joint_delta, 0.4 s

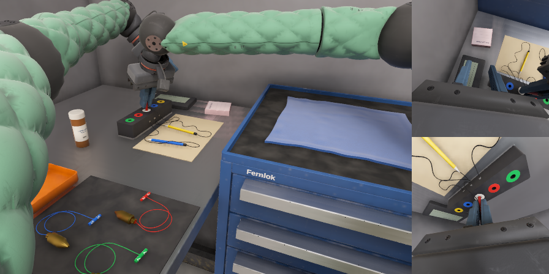R joints 95 16 -95 80 -103 68 -134, 953 107 66, 40 16 -90, -37 93 0, 6. L joints 92 10 -85 32 127 -90 81, 1054 15 120, -22 -62 -75, -86 49 -15, 40. Torso joints 571. Camera 201 173 347, 84 -27 -46, -30 -96 2

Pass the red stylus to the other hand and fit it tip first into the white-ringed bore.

R499499500499500499500516 L500498500497500499498500
